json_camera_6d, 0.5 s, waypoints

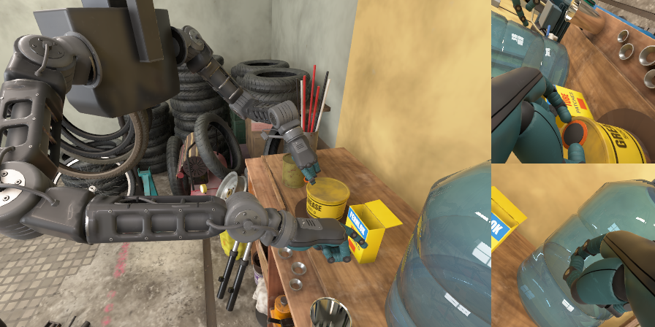R 181 195 493, 48 82 31, 88 -47 -10, 0, tips 33 78 95, 29 110 122, 6 40 64, -10 37 59. L 205 50 792, 44 74 50, -14 -49 86, 17, tips 17 -25 107, 17 -68 108, 6 -45 64, -11 -42 57. Base. Camera 622, -4 -87 -50
{"right": {"position": [0.181, 0.195, 0.493], "rotation": [-0.064, -0.324, 0.944, 0.877, -0.470, -0.102], "gripper": 0.000, "thumb": [0.033, 0.078, 0.095], "index": [0.029, 0.110, 0.122], "middle": [0.006, 0.040, 0.064], "ring": [-0.010, 0.037, 0.059]}, "left": {"position": [0.205, 0.050, 0.792], "rotation": [-0.885, 0.451, 0.117, -0.138, -0.494, 0.859], "gripper": 0.017, "thumb": [0.017, -0.025, 0.107], "index": [0.017, -0.068, 0.108], "middle": [0.006, -0.045, 0.064], "ring": [-0.011, -0.042, 0.057]}, "base": [0.000, 0.000, 0.000]}

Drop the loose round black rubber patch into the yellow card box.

{"right": {"position": [0.181, 0.195, 0.493], "rotation": [-0.064, -0.325, 0.944, 0.877, -0.470, -0.102], "gripper": 0.000, "thumb": [0.033, 0.078, 0.095], "index": [0.029, 0.110, 0.122], "middle": [0.006, 0.039, 0.065], "ring": [-0.010, 0.037, 0.059]}, "left": {"position": [0.292, 0.100, 0.687], "rotation": [-0.809, 0.553, 0.199, -0.122, -0.491, 0.863], "gripper": 0.002, "thumb": [0.017, -0.027, 0.106], "index": [0.018, -0.063, 0.106], "middle": [0.006, -0.045, 0.064], "ring": [-0.011, -0.042, 0.057]}, "base": [0.000, 0.000, 0.000]}
